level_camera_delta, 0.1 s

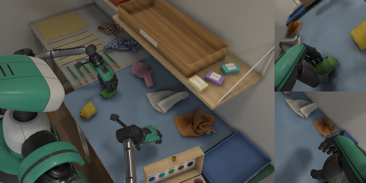R 45 963 572, 1 100 0, 75 -1 66, 60, tips 15 9 124, 21 84 125, 4 84 125, -13 85 121, -27 87 109. L -156 1044 952, 1 100 -1, -73 2 68, 39, tips 15 -20 124, 21 -74 125, 4 -74 125, -13 -75 122, -28 -76 109. Base. Camera 1092, 1 75 67, 100 -1 0

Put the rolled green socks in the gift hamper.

R500500500500500500499i500500500m500500500 L502496498511500511498t500499500i500500500m500501500r500501500l500501500 B500500500
